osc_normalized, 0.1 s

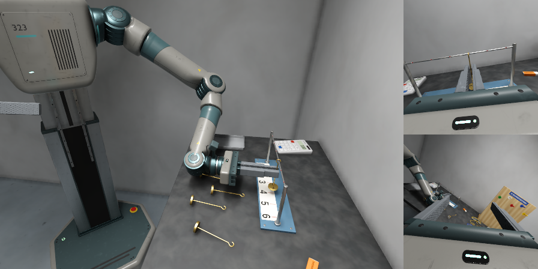R 549 -87 390, 46 88 -7, 83 -40 40, 128. L 693 504 95, 71 71 2, 71 -71 0, 10. Camera 1058 -3 541, -74 47 -47, 54 84 0

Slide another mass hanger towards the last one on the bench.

[0.000, 0.000, 0.000, 0.000, 0.000, 0.000, -1.00, 0.000, 0.000, 0.000, 0.000, 0.000, 0.000, 0.85]
